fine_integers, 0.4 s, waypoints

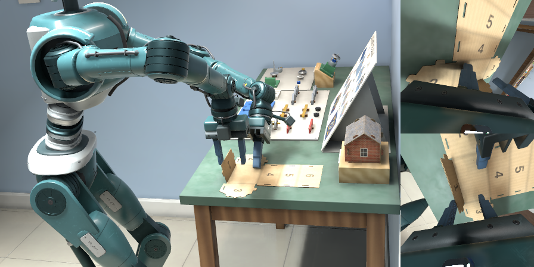R 421 -146 860, 6 4 -100, 96 -27 5, 51. L 490 -90 815, -17 -57 -80, -21 -77 60, 0. Base. Camera 409 -1577 1476, -4 94 -35, 100 1 -10
42148,-14565,85953,24939,19018,1193,5102,49031,-9031,81522,24848,-3421,-1255,0,0,0,0

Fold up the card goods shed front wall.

41436,-14325,84694,26228,19989,4828,851,48952,-8993,80235,25005,-3449,-1331,0,-4,3,0
